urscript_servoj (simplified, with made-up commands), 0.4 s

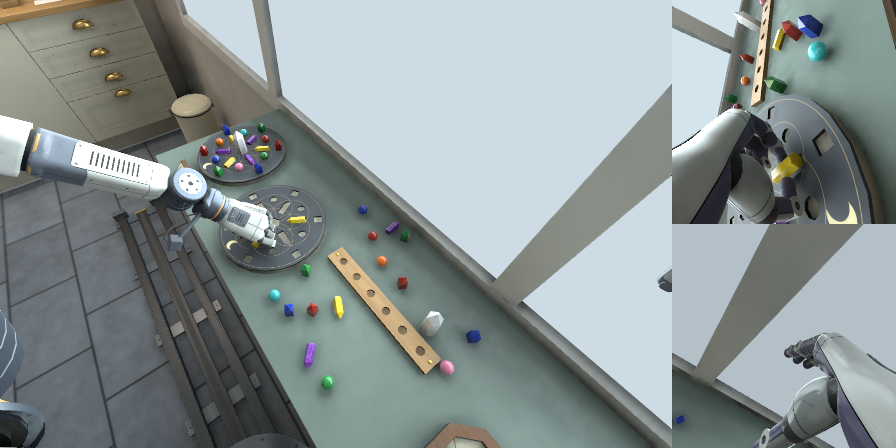R joints 93 20 -65 84 57 -97 54, 641 -63 395, 0 0 -100, 100 0 0, 96, tips 15 -12 123, 21 106 124, 4 106 125, -13 107 122, -28 104 102. L joints 70 97 -113 107 142 -15 -110, 377 458 18, 31 15 -94, -51 86 -3, 9, tips 16 -25 106, 19 -54 108, 7 -44 67, -10 -42 60, -22 -40 54. Torso joints 719. Camera 276 11 632, 35 49 -79, 81 -59 -1
right: servoj([1.6312, 0.3573, -1.1343, 1.4631, 1.0033, -1.6916, 0.9488])
right: rq_move(0)
right: set_thumb([0.015, -0.012, 0.123])
right: set_index([0.021, 0.106, 0.124])
right: set_middle([0.004, 0.106, 0.125])
right: set_ring([-0.013, 0.107, 0.122])
right: set_little([-0.028, 0.104, 0.102])
left: servoj([1.2164, 1.6995, -1.9805, 1.8759, 2.4787, -0.2698, -1.9192])
left: rq_move(231)
left: set_thumb([0.016, -0.025, 0.106])
left: set_index([0.019, -0.054, 0.108])
left: set_middle([0.007, -0.044, 0.067])
left: set_ring([-0.010, -0.042, 0.060])
left: set_little([-0.022, -0.040, 0.054])
set_torso([0.719])

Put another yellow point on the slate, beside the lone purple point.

left: servoj([1.2234, 1.6956, -1.9926, 1.8714, 2.4952, -0.2675, -1.9366])
left: rq_move(236)
left: set_thumb([0.016, -0.026, 0.106])
left: set_index([0.019, -0.052, 0.107])
left: set_little([-0.021, -0.040, 0.054])
